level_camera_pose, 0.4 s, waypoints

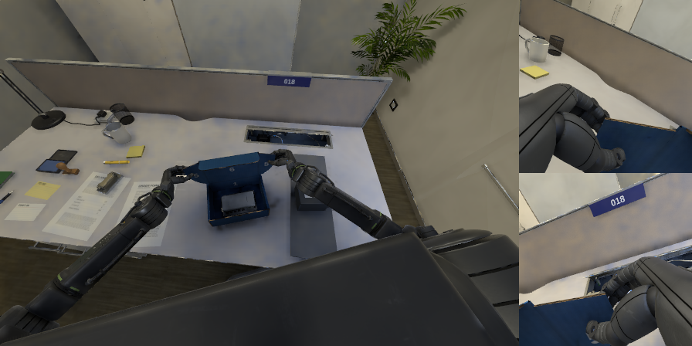R 50 531 422, -81 47 35, 40 0 92, 23, tips 13 21 104, 18 57 105, 3 57 105, -10 58 102, -23 60 92. L -264 533 357, 61 47 64, 73 0 -69, 23, tips 13 -21 104, 18 -56 105, 3 -57 105, -11 -57 102, -23 -59 92. Base. Camera 1459, 0 83 55, 100 0 0
R512633356419547535540500592023t500500500i500500500m500500500r500500500l500500500 L434633339561547564573500431023t500500500i500500500m500500500r500500500l500500500 B500500500

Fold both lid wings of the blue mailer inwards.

R512633356420548536540499591011t500505500i500492500m500492500r500492500l500492500 L434633340561547564573500431011t500496500i500508500m500508500r500501500l500508500 B500499500
